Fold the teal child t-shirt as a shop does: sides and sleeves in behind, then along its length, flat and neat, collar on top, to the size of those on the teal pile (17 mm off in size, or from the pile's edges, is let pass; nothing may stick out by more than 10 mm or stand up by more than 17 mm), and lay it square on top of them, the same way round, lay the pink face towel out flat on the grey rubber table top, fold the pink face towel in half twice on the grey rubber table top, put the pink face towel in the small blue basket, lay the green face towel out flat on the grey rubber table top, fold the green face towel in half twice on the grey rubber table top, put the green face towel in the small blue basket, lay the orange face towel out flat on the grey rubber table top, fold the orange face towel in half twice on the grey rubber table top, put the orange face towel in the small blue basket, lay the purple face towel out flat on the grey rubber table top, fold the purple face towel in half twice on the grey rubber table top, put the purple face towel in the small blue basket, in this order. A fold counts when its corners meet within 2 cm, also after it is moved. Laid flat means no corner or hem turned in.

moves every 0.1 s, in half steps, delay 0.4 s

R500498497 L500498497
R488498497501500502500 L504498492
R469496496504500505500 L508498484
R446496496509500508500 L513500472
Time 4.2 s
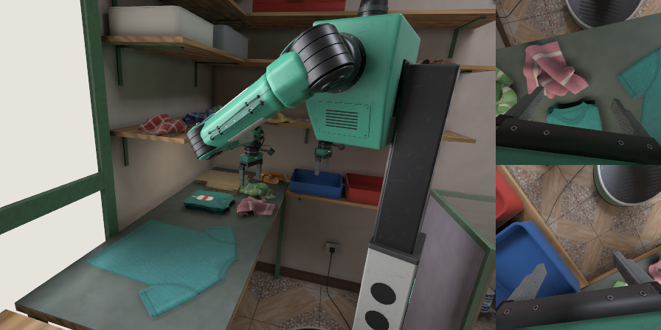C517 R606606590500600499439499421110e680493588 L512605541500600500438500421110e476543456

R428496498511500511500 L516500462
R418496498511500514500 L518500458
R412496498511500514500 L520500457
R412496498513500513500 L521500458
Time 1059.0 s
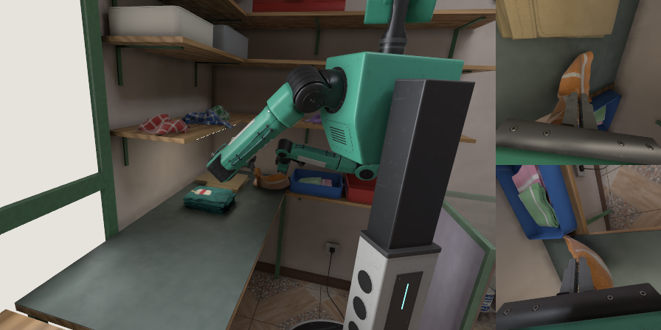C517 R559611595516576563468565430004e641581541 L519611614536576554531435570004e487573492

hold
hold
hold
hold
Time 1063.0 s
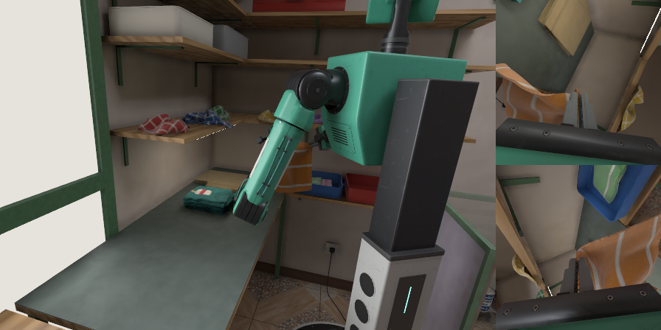C517 R587569588464550579515586452004e695569556 L535569571484550585485413548004e512595455

hold
hold
hold
hold
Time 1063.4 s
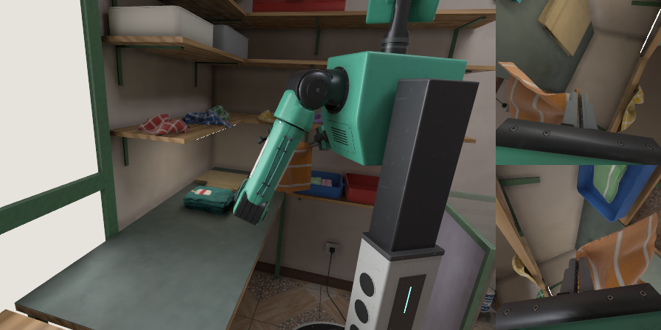C517 R587569588464550579515586452004e695569556 L535569572484550585485413548004e512595455

hold
hold
hold
hold
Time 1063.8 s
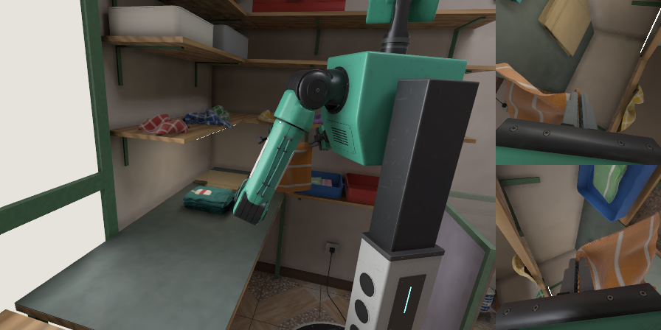C517 R587569588464550579515586452004e695569556 L535569572484550585485413548004e512595455

hold
hold
hold
hold
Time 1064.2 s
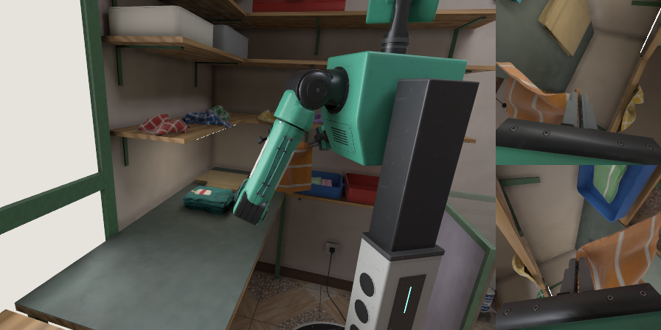C517 R587569588464550579515586452004e695569556 L535569572484550585485413548004e512595455

hold
hold
hold
hold
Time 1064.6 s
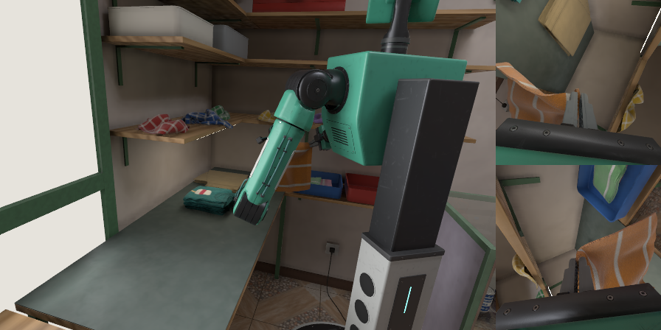C517 R587569588464550579515586452004e695569556 L535569572484550585485413548004e512595455

hold
hold
hold
hold
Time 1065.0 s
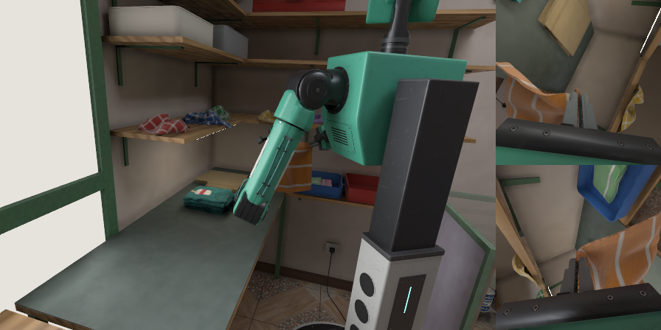C517 R587569588464550579515586452004e695569556 L535569572484550585485413548004e512595455

hold
B500500501
B500501506
B499502514
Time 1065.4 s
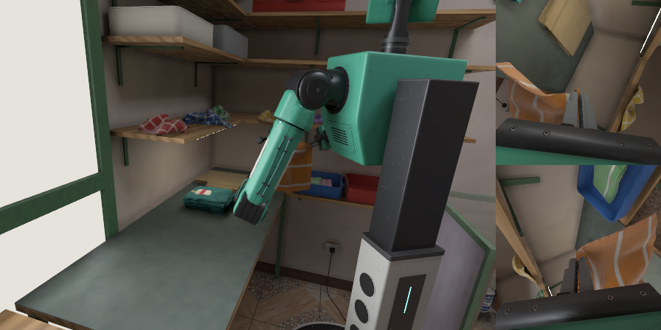C517 R587569588464550579515586452004e695569556 L535569572484550585485413548004e512595455

R500498497 B499503523
B498505533
B498506542
B498507550
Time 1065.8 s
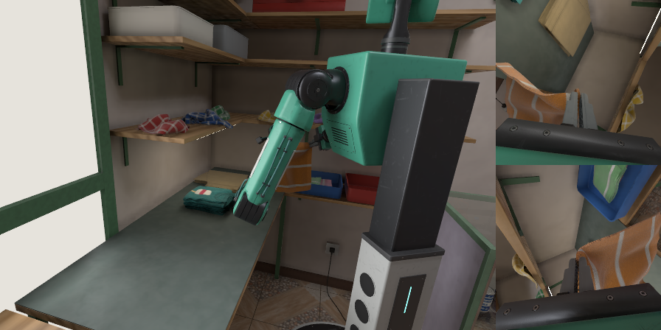C517 R586569588463550579516586452004e694569556 L534569571483550585485413548004e512595454

B497508557
B497509563
B497509568
B496510573
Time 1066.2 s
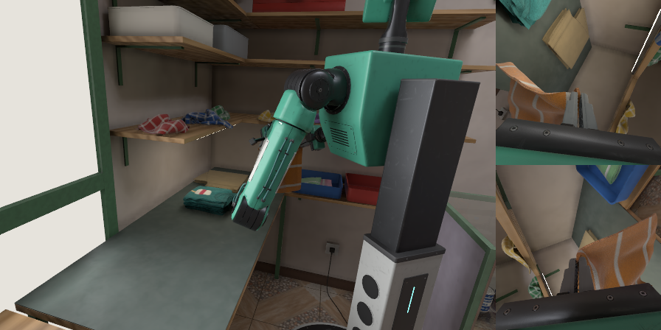C517 R575569585457550575519586454004e683569562 L524569564477550583481413546004e511595443

B496510577
B496510579
B496511580
B496511580
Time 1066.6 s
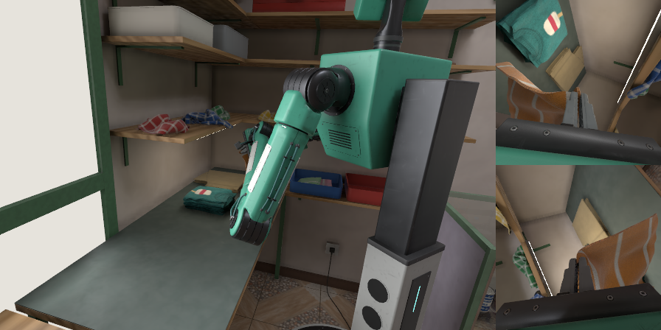C517 R549569573445550567527586458004e658569571 L503569544462550578473413542004e512595422

B496511579
B496511577
B496510573
B496509568
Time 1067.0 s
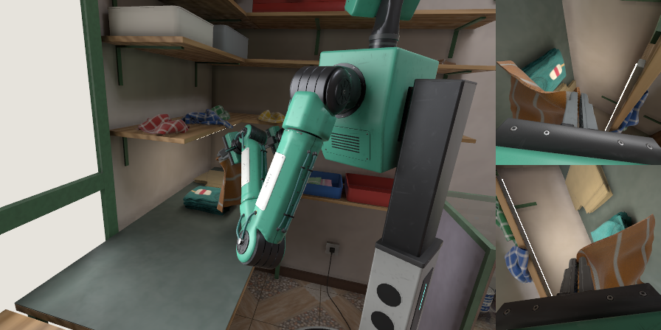C517 R519569552431550552536586465004e625569575 L481569512445550567464413535004e519595396

B497508563
B498508557
B498507549
B498506541
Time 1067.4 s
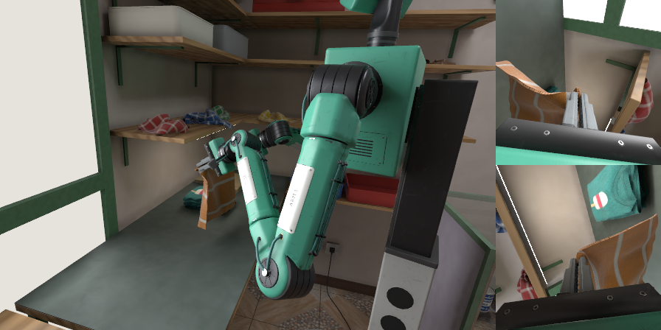C517 R492569520419550532544586476004e592569572 L466569472429550550456413524004e531595372

B498504532
B499503523
B499502513
hold
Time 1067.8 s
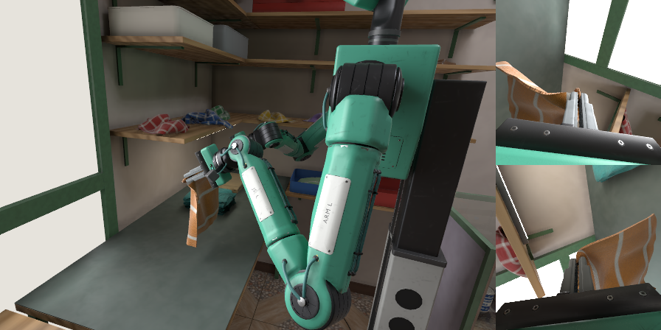C517 R481569498415550519547587484004e569569564 L463569446422550538453413516004e544595357

hold
B500500500
hold
R497494502498504501500 L492494499502498499500
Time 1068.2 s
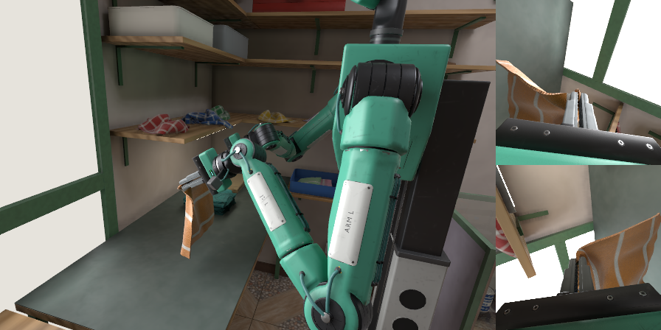C517 R476569485414550511549587488004e560569560 L463569431419550531451413512004e550595351

R488486507496512501500 L477486500504496499500
R480482510494518502500 L467482500506494498500
R478480514494518502500 L464482500506494498500
R486486511496514501500 L473484498504496499500
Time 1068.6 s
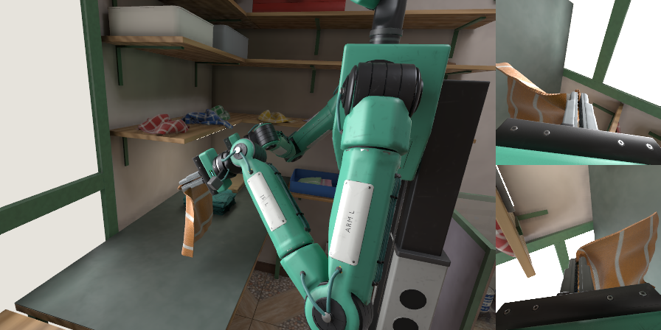C517 R476569485414550510549586488004e560569560 L463569431419550531451413512004e550595351

R496492505
hold
hold
L502498496500498500500
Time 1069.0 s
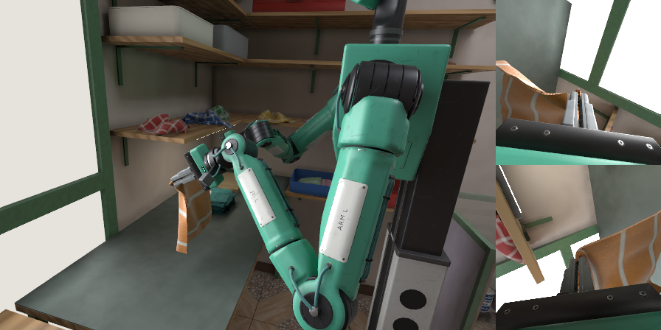C517 R472566487415550517546586479004e557570556 L456566432419550530450414507004e544595355

hold
hold
hold
hold
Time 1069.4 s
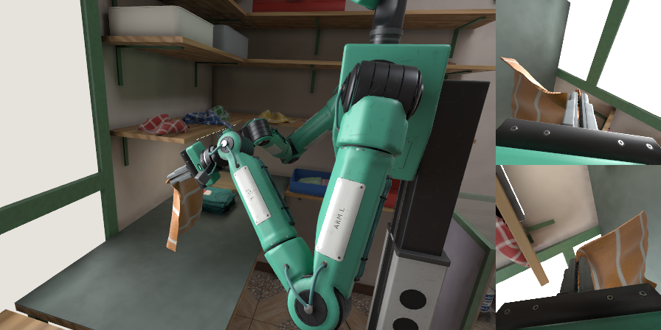C517 R471565487415550519545586477004e556570555 L455565432419550530449414506004e543595356

hold
hold
hold
hold
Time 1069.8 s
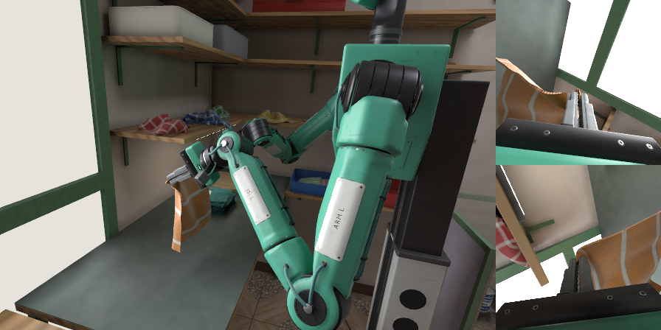C517 R471565487415550519545586477004e556570555 L454565432419550530449414506004e543595356

hold
hold
hold
hold
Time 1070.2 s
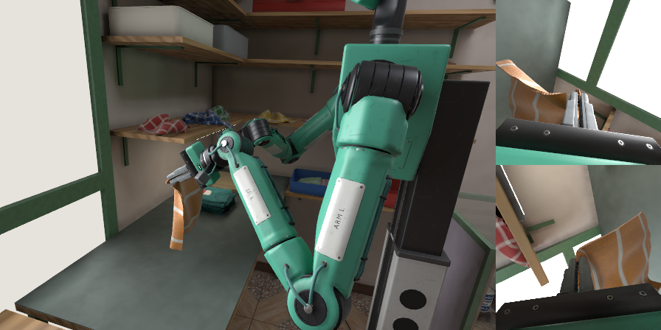C517 R471565487415550519545586477004e556570555 L454565432419550530449414506004e543595356

hold
hold
hold
hold
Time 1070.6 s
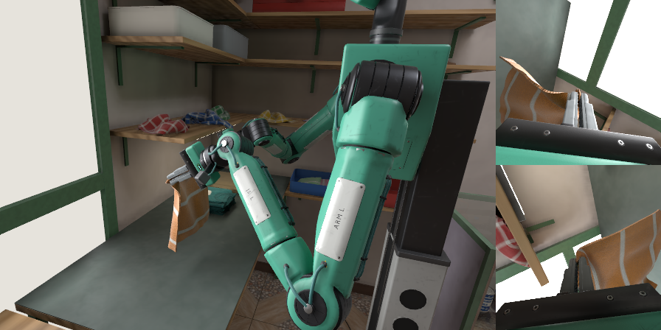C517 R471565487415550519545586477004e556570555 L454565432419550530449414506004e543595356

hold
R483508498504502505500 L481506489502498506500
R459518489504502512500 L458516482504496512500
R436526484505504516500 L436528476504496518500
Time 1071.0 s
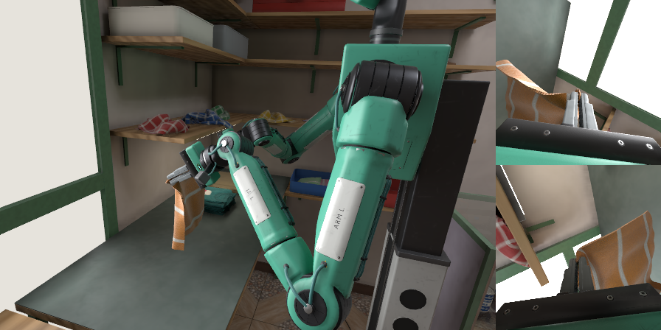C517 R471565487415550519545586477004e556570555 L454565432419550530449414506004e543595356

R424530481508504519500 L424532473504496522500
R421532483509504521500 L420534476506496521500
R423532486508504519500e474500467 L424532481506496521500e504502505
R424532491505502519500e473498468 L426530484506496521500e498504514
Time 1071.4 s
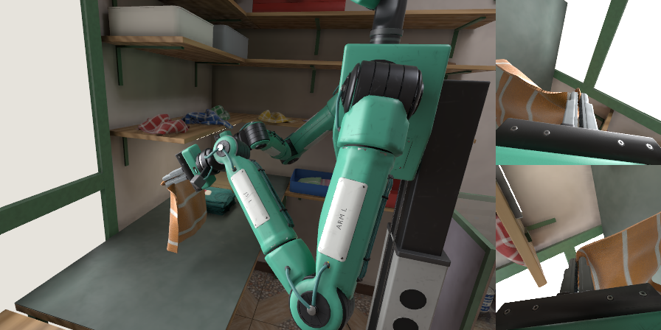C517 R468566486414547520543588478004e555571553 L451566431417548530451413505004e544595354

R431530496506502518500e477498470 L432530487505498519500e494504518
R456528499505502514500 L455530492503498513500
R486526505 L485528497501498507500
R519526515500500500500 L519524508498498501500
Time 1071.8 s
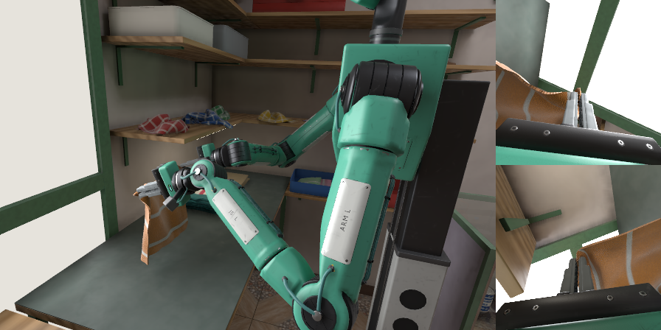C517 R451573481409534524530593481004e549572545 L435573427411534530464407500004e545594352

R544526524499500496500 L544522517499500496500
R552526528498500494500 L552524521498500494500
R552528525498500491500 L550526519497500492500
R547530522498500491500 L548530516497500490500
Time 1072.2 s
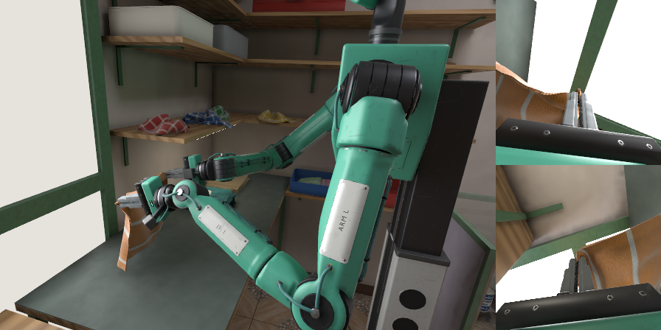C517 R438581480406523526519597484004e547573540 L422581425407523530475403496004e545595355

R545532518498500491500 L547532512497500490500
R545534516497500490500 L545532508497500492500
R545532516497502490500e526504520 L543532507497500492500
R537526512499502493500 L535524506497500492500
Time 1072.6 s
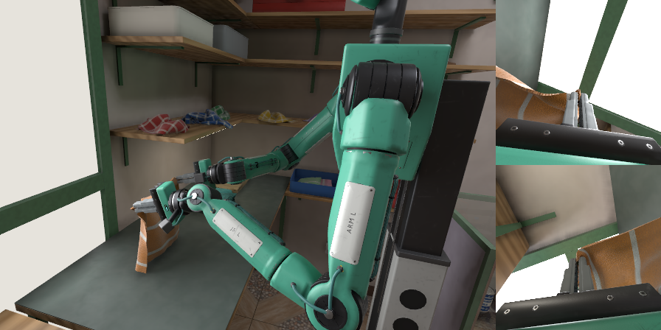C517 R448587484407528524524596482004e554575546 L431586429409528530471404498004e552597357

R525518509501500494500 L525518503498500494500
R512510506 L513510500
R506504505 L506502498
hold
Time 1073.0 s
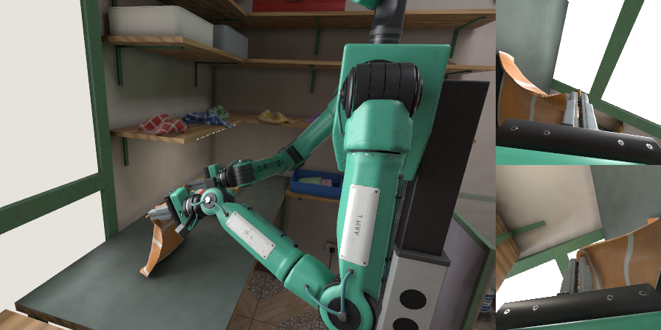C517 R456593487409534523530593480004e561577550 L439593432411533530465406500004e559598358

hold
hold
hold
hold
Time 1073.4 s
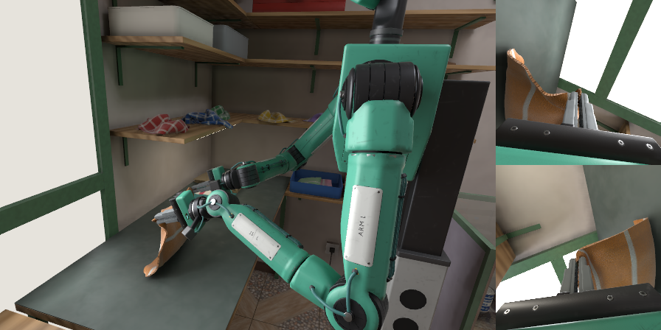C517 R460596488410537523533592480004e563577552 L443596433412537530462408501004e562598358

hold
hold
hold
hold
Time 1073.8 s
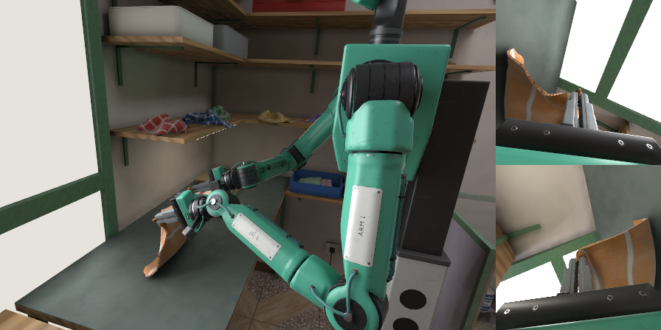C517 R460596488410537523533592480004e563577552 L443596433412537530462408501004e562598358

hold
hold
hold
hold
